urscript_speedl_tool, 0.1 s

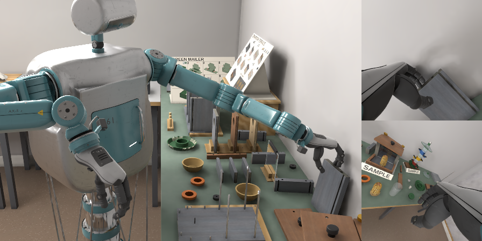R -142 484 725, 0 100 0, 77 0 -64, 35, tips 15 21 125, 22 72 125, 4 72 125. L 507 603 1160, 33 94 5, -93 33 -17, 39, tips 15 -18 125, 21 -74 125, 4 -71 125. Base. Camera 788, 1 36 93, 100 -2 0

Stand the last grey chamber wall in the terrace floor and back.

speedl(in_tool([0.000, 0.000, 0.000, 0.00, 0.00, 0.00]), a=5) # right
rq_move(161) # right
set_thumb([0.000, 0.000, 0.000]) # right
set_index([0.000, 0.000, 0.000]) # right
set_middle([0.000, 0.000, 0.000]) # right
speedl(in_tool([0.000, -0.001, 0.010, 0.00, 0.00, 0.00]), a=5) # left
rq_move(152) # left
set_thumb([0.000, 0.000, 0.000]) # left
set_index([0.000, 0.000, 0.000]) # left
set_middle([0.011, -0.010, -0.001]) # left
set_base([0.000, 0.000, 0.00])
